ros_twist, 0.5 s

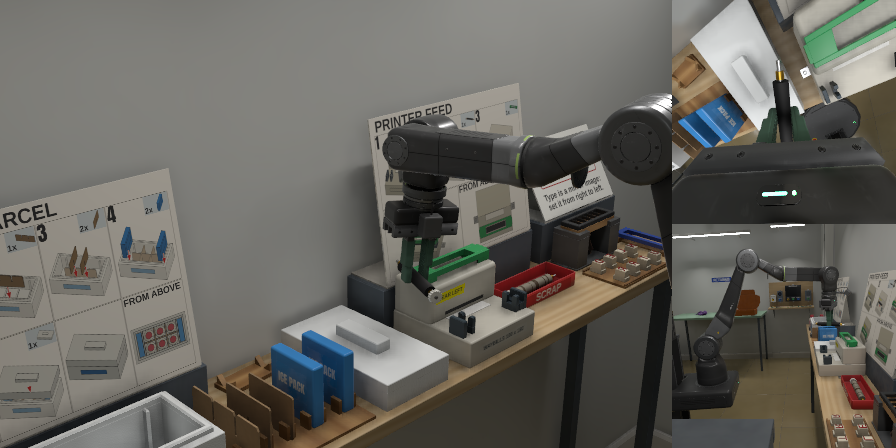R 646 -13 171, 4 8 -100, -50 -86 -9, 19. Camera -147 1123 780, 60 -71 -35, -77 -64 -1

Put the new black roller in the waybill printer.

twist: {linear: {x: -0.075, y: -0.194, z: -0.054}, angular: {x: -0.06, y: 0.10, z: -1.49}}
gripper: {position: 0.000}
